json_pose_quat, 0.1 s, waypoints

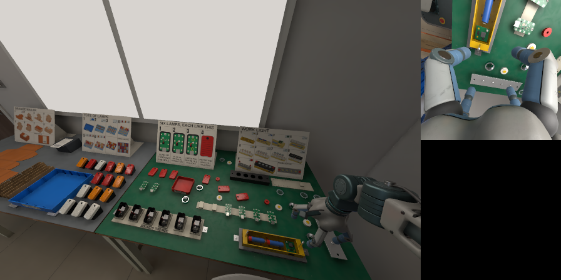R 334 -176 135, 8 -3 -100, 87 -49 8, 116, tips 0 -66 158, 67 0 158, 0 68 158, -69 0 158. Base. Camera 27 176 711, 81 13 -57, 15 -99 0
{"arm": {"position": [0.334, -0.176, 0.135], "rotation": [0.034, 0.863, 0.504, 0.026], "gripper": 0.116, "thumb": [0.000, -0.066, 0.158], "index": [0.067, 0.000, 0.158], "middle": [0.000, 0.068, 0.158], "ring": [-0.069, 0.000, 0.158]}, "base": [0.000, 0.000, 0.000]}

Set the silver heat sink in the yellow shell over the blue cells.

{"arm": {"position": [0.349, -0.201, 0.125], "rotation": [0.029, 0.936, 0.351, 0.016], "gripper": 0.091, "thumb": [0.000, -0.055, 0.158], "index": [0.056, 0.000, 0.158], "middle": [0.000, 0.055, 0.158], "ring": [-0.056, 0.000, 0.158]}, "base": [0.000, 0.000, 0.001]}
